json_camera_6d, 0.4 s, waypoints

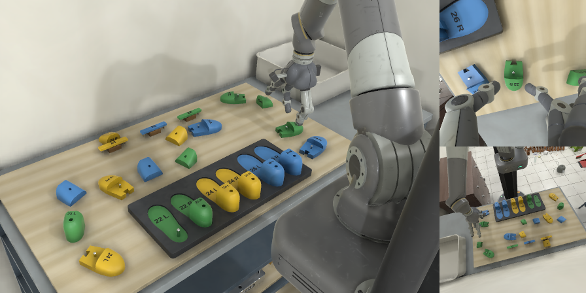R 232 -107 1339, -4 81 58, -35 -56 75, 50, tips 0 -38 176, 30 125 156, 0 36 178, -30 125 157. Base. Camera 781, 3 -81 -59
{"arm": {"position": [0.232, -0.107, 1.339], "rotation": [-0.936, 0.178, -0.305, -0.351, -0.557, 0.752], "gripper": 0.050, "thumb": [0.000, -0.038, 0.176], "index": [0.030, 0.125, 0.156], "middle": [0.000, 0.036, 0.178], "ring": [-0.030, 0.125, 0.157]}, "base": [0.000, 0.000, 0.000]}

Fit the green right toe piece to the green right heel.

{"arm": {"position": [0.233, -0.106, 1.344], "rotation": [-0.930, 0.189, -0.315, -0.366, -0.560, 0.743], "gripper": 0.050, "thumb": [0.000, -0.038, 0.176], "index": [0.030, 0.125, 0.156], "middle": [0.000, 0.036, 0.178], "ring": [-0.030, 0.125, 0.157]}, "base": [0.000, 0.000, 0.000]}
